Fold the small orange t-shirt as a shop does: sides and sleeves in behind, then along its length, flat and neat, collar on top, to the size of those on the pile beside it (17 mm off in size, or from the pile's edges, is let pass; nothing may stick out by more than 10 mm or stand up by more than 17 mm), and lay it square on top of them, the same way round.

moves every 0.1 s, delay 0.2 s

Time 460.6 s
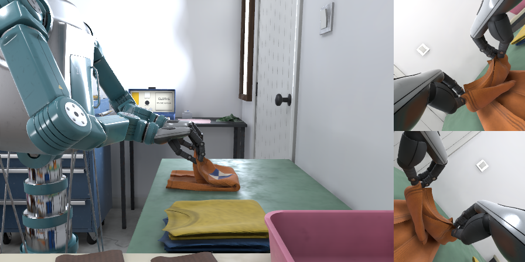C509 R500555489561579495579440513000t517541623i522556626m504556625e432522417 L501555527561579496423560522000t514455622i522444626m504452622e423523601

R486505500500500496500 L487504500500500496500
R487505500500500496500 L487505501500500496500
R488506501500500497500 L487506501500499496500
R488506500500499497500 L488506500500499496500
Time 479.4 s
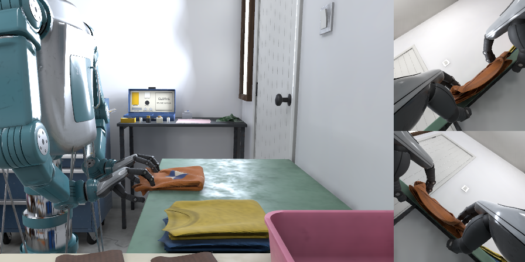C509 R464580491585550518549413511042t515518624i521575625m504575625e411532423 L463580526585550482451586511042t515481624i521424625m504424625e399533594

hold
Ri500499500
Rt500502500 L500500500499500499500t500499500i500501500
R500501500501500498500t500506499i500497500 L500500500499500498500t500494500i500504500
R501501500501500496500t500501500i500500501m500500501 L501501500499500496500t500499500i500501500m500501500
R501502500501501494500t500504500i500497500m500498500 L501501500499500494500t501494499i500504499m500503499
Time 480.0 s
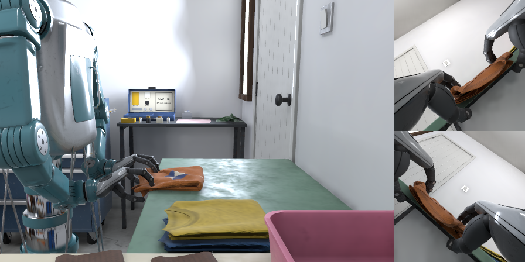C509 R464580491585548518547413510040t515520624i521575625m504575625e411533423 L463579526585549482452587510040t515480624i521425625m504424625e399533593

R501502500501501493500t500499500i500499500m500499500 L501502500499499493500t500501500i500501500m500501500
R501501500502500493500t500499500i500498500m500498500 L502502500498499493500t500497500i500503500m500501500
R501501500502500493500t499500500m500499500 L502502499498500493500t500502500i500499500m499500500
R502501500502500493500t500505499i500496499m500498499 L501501499498500493500t500496500i500503500m500502500
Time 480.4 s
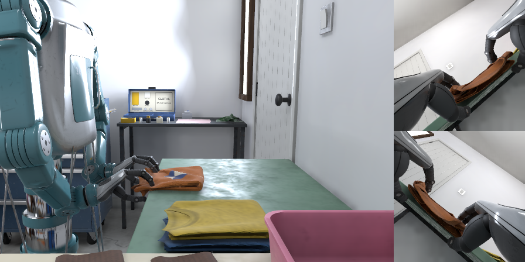C509 R464580491590539519539408508038t515522624i521574625m504575625e410534428 L464580526590540481461592508036t515477624i521427625m504425625e400534589

R501501501501500494500t500499500i500499500m500499500 L501501500498500493500t500501500i500501500
R501501501501500494500t501505499i500495499m500497499 L502501500499500494500t500499500m500501500
R501500500501500496500t500499500i500499500m500499500 L502500499499500496500t500492499i500506499m500504499
R501499500500500499500t500502500i500498500m500499500 L501499500500500499500t500500501i500502500m500504500
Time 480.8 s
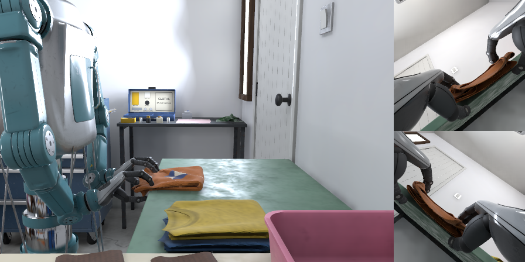C509 R465580491593530520529405506034t515523624i521572625m504573625e410535433 L464580526593530480471595506034t515476624i521428625m504426625e401536583

R500498500500500501500t501515497i500489498m500495499 L500498500t500494499i500505499m500503499
R500498500500500502500t503528491i499480495m500490497 L500498500500500502500t500503501i500500501m500501501
R500498500499500503500t503532487i499477492m500487496 L500498500500500503500t500501500m500502500
R500499500t502520491i499481493m500490497 L500498500t500494498i500504499m500503499
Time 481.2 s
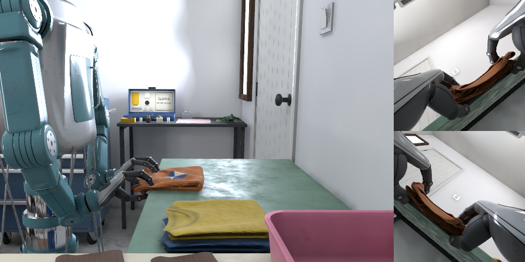C509 R465579491593530520530405506008t517543619i520564624m504566623e411535432 L465579526593530480470595505028t515473624i521431625m504429625e401536584

R500500499499500502500t501512495i500483494m500492498 L500498500501500502500t500500501i500502500m500502500
R500500499499500503500t501509497i500484495m500493499 L501498500501500502500t500500501i500503500m500504500
R500499500499500503500 L501498500501500502500t500500501i500503500
R500499500499500504500t501508498i500486496 L500498500501500503500m500505500
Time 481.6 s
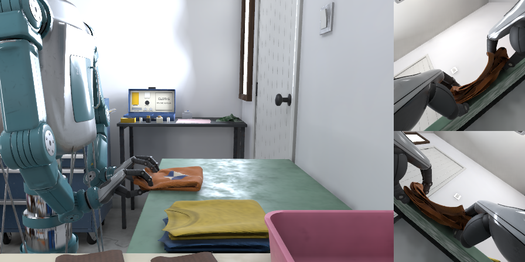C509 R465578491592533519533406507005t517544619i520563624m504564624e411534430 L465578526592533480467594506024t515472624i521433625m504432625e401535586

R500499500499500505500 L500497500501500505500t501487497i500508498m500504499
R500498499499500505500t501508498m501495499 L500497500501500505500t502475491i499516495m500508497
R500498499499500505500t501510496i499486495m501494498 L500497500501500505500t504466484i499522491m500511495
R500498500499500506500i499486496m500494498 L500498500501500505500t503475487
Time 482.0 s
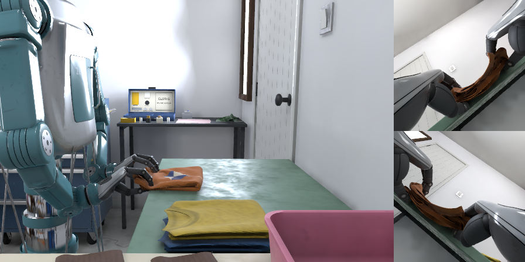C509 R465577491590540519539408508005t517543621i521562625m504563624e411533426 L465577526590540481461592508006t516459621i521440624m504437624e400534590

R501498500499500506500t501516493i499482494m500492497 L500498500501500506500t503476488i499520492m501509497
R501497500499500506500t501517492i500481493m500491497e504496492 L500498500501500506500m501509497
R500497499499500505500t502520491i500480492m500491497 L500498500501500505500t504476487i500521491m501510496
R500498500499500504500t502519491 L500498500501500504500t504476488m500510496
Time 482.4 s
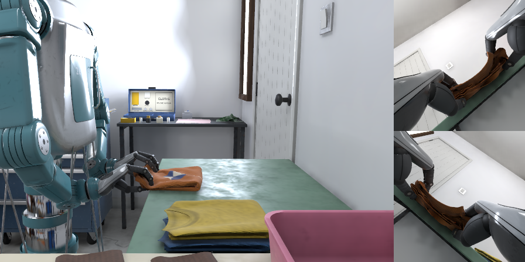C509 R465576491586547518547412509004t517543621i522561625m504561624e412532422 L465576526586547482454588509004t515458621i519440624m505438624e399533594

Rt501518492i498482493 L500499500t503478490i499519493m500509497
R500500500499500501500t500516493i497483494m501492497 Lt501480491i495517494
Rt500514494i497484494 L500500500t501482492i496516494m500508497
Rt500513495i498485495m501493498 Lt501484494i499515495m500507498
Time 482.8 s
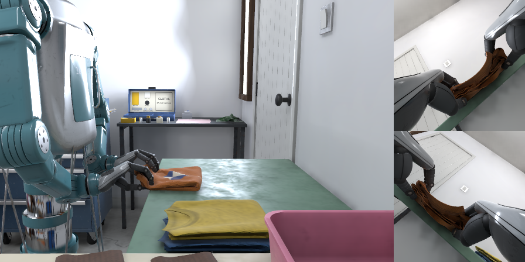C509 R465576491585550518549413510003t517543621i522561625m504561625e412531421 L465575526585549482452587510004t516458622i522440625m504439625e399532595

Rt502521490i499479491m500490496 Lt503476488i499520491m500510496
Rt503526487i499476490m500488495 Lt504472486i498523490m500512495
Rt503527486i498475489 L500500500500500501500t504471485
Li498524489m501512495
Rm501488495 L500501500
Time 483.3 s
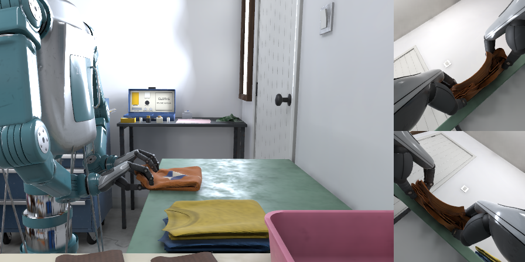C509 R465576491585550518549413510003t517543622i521561626m503560625e412531421 L465575526585550482451587510003t517458622i524441625m504439625e399532595

Lt503471484m501513494
Rt503527485i498474488m501487494 Lt503470484
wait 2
R500499500 L500499500
R500498500 L500498500
R500496500 L500496500
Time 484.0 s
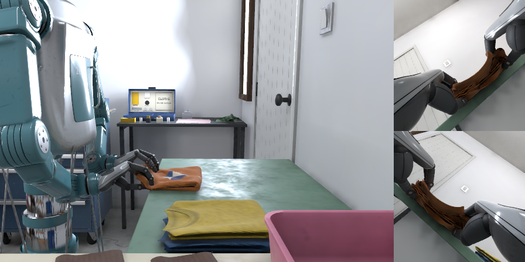C509 R465575491585550518549413510003t517543622i522561626m504560625e412531421 L465575526585550482451587510003t517458622i524441625m504439625e399532596

R501494500 L500495500
R501493500 L501493500
R501491500 L501491500
R501489500 L501488500
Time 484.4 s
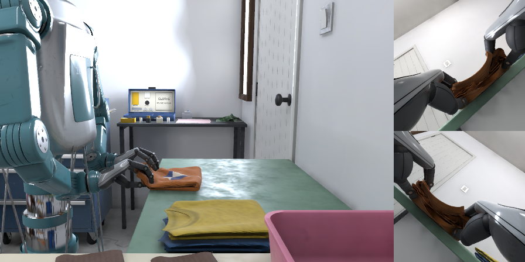C509 R465573491585550518549414510002t517543622i522561626m504560625e412531419 L465573526585550482451586510003t517458622i524441625m504439625e399531597

R501487500 L501487500501499500500
R502485500500499501500 L502485499
R503484500500499502500 L503484499500500501500
R505483500500500503500 L505483500500500503500
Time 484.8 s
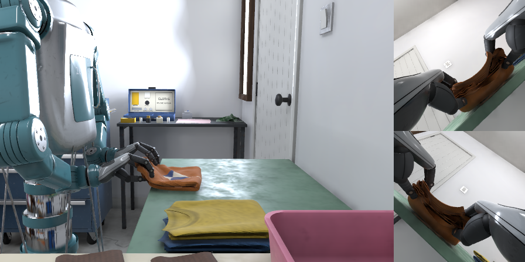C509 R466568491584551518550414511002t517543622i522561626m504559625e413529416 L465567526585551483450586510003t517458622i524441625m504439625e398530599

R507482501500500504500 L506481501501500504500
R508481501499500504500 L508480500501500505500e505495510
R509481500499500504500 L510480500501500505500
R510481500499500505500 L511480500501500504500
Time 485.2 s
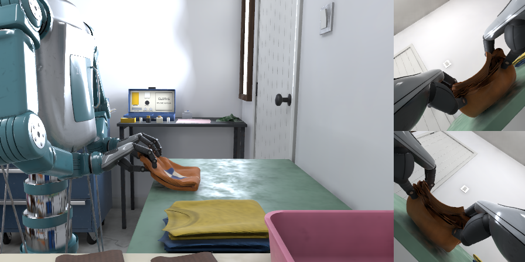C509 R468560491581556518555417511002t517543622i522561626m504559625e414527412 L468560526581556484445583511003t517458622i524441625m504439625e399528603

R511480500499500505500e510492493 L511479500501500504500
R512481500499500504500 L512479500501500504500
R512482500499500504500 L512480500501500505500
R513482500499500505500t502528485 L513481501501500505500
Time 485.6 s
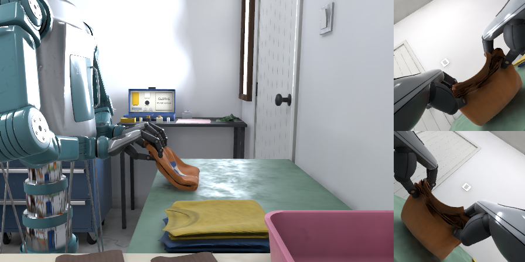C509 R474551491576562517561422513002t517543622i522560626m504559625e418524409 L473550526577562485439578512003t517458622i524441625m504439625e401527606

R515481500499500505500 L514481501501500504500
R516481501499500504500 L515481500501500504500
R516482500499500504500 L515481500501500504500
R516482500499500504500 L516480500501500504500e518497500
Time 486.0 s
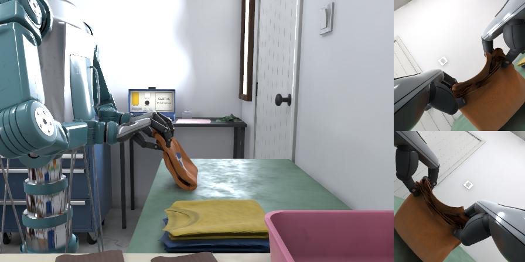C509 R480543491572568516566427514002t517543622i522560626m504559625e421522407 L479542526572568486434574513003t517458622i524441625m504440625e405526606

R515482500499500504500 L516481500500500505500
R515481501500500503500e516493500 L516481500500500504500
R515481500500500502500 L515481500
R515482500499500502500 L515482500501500501500
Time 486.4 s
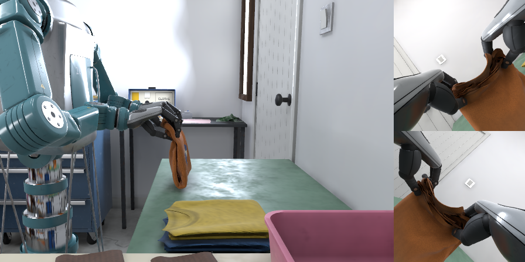C509 R486536492568571515570430515002t517542622i522560626m504559625e427519407 L485535526568572486430570514003t517458623i524441625m504440625e412524606

R516482500 L515482500
R515483501500500501500 L515482501500500501500
R514483501500500501500 L514483501500500502500
R513485500500500501500 L513485500
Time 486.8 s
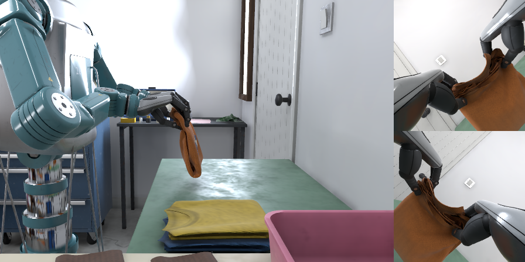C509 R492529492567573514572432515002t517542622i522560626m504559625e433516408 L492527526567573487429569514003t517458623i524441625m504440625e419523605

R512487500 L511487500
R510489500 L509489500
R508491500500500501500 L508491500500500501500e511494499
R506493500 L506493500e510495500
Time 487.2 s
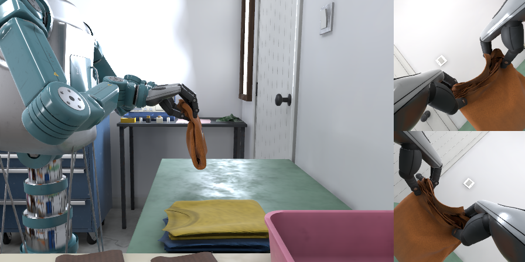C509 R498523492566574514572433515002t517542622i522560626m504559625e437514408 L497521526566574487428567514003t517459623i524442625m504440625e424521604

R504495500 L504495500
R502497500 L502497500
hold
hold
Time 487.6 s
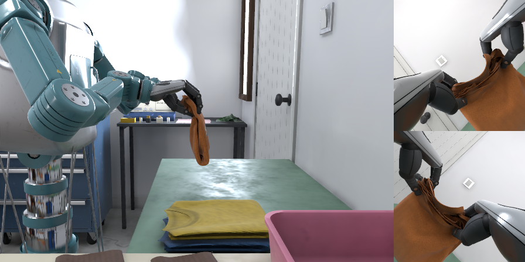C509 R499521492565574514573433515002t517542622i522560626m504559625e439513409 L498519526566574487427567514003t517459623i524442625m504440625e427520604

hold
hold
hold
hold
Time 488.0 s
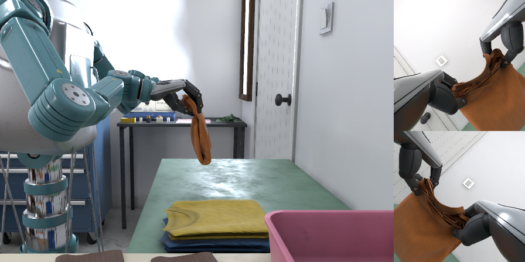C509 R499521492565574514573433515002t517542622i522560626m504559625e439513409 L498519526566574487427567514003t517459623i524442625m504440625e427520604

hold
hold
hold
B501499500
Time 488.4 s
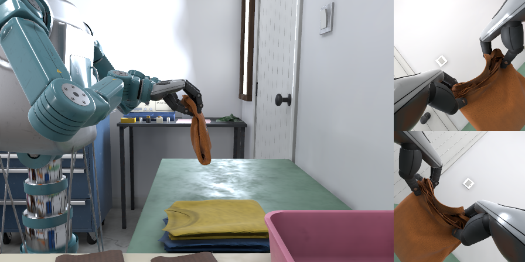C509 R499521492565574514573433515002t517542622i522560626m504559625e439513409 L498519526566574487427567514003t517459623i524442625m504440625e427520604

B502494500
L501500500 B503484501
B505472502
B507462503
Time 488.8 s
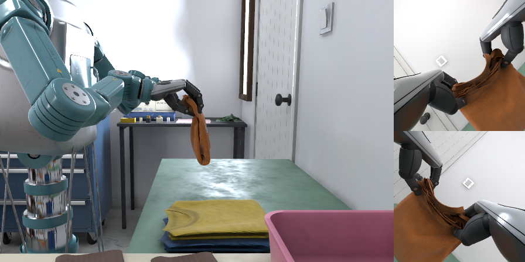C509 R500521488565574514573433516002t517542622i522560626m504559625e440513406 L500519522566574487427567514003t517459623i524442625m504440625e428520601

B509454503
B511448503
B512443503
B512439504
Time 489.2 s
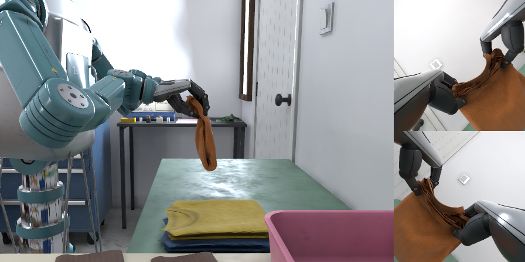C509 R506521467565574515573433516002t517542622i522560626m504559625e445513387 L505519502566574488427567514003t517459623i524442625m504440625e432520582

B512437504
B513437504
B512440504
B511444504
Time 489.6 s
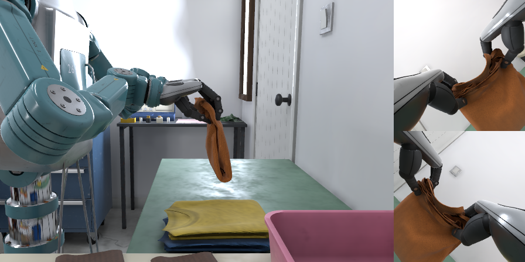C509 R513521440565574516572433517002t517542622i522560626m504559625e453513359 L511519475566574489427567513003t517459623i524442625m504440625e437520554

B510450503
B509458503
B507467502
B505476501
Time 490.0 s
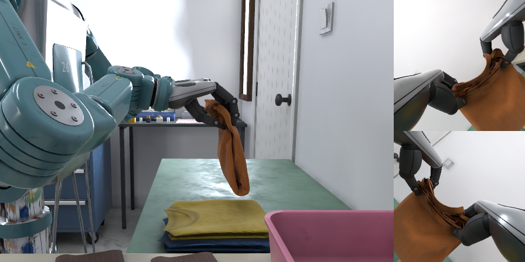C509 R519521420565574517572433518002t517542622i522560626m504559625e460513338 L517519455566574489427567512003t517459623i524442625m504440625e442520532

B502486501
hold
hold
hold
